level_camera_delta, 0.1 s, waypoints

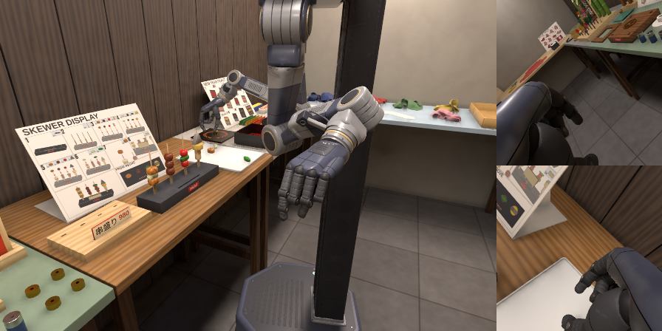R -170 360 1260, -3 98 -19, -100 -2 8, 17, tips 15 24 124, 15 69 125, 7 43 74, -10 40 66, -22 39 60. L 79 285 461, -24 94 -25, 66 34 67, 25, tips 15 -19 124, 15 -75 126, 6 -44 74, -10 -41 66, -21 -39 59. Base. Camera 497, 0 39 92, 100 1 0

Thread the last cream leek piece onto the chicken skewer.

R512540593502475498501t500499500i500500500m500500500r500501500l500500500 L500500500501501500501t500500500i500500500m500500500r500500500l500500500 B500500500
